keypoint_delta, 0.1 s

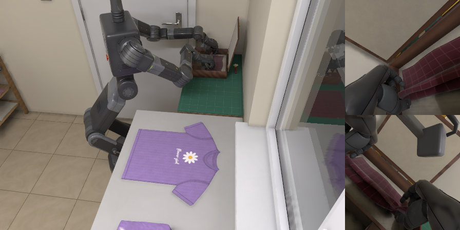R 208 1063 1621, 31 95 2, 95 -31 4, 13, tips 15 27 124, 15 66 125, 7 43 74, -10 40 66, -22 39 59. L 238 1062 1812, 1 97 24, -99 4 -9, 18, tips 15 -24 125, 16 -70 126, 6 -44 74, -10 -40 66, -21 -39 59. Base. Camera 1102, -3 67 74, 100 5 0

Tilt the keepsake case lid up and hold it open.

R486485502t500500500i499501500m500500500r500500499l500500500 L486486503500501499500501499t500500500i499499500m500500500r500500500l500500500
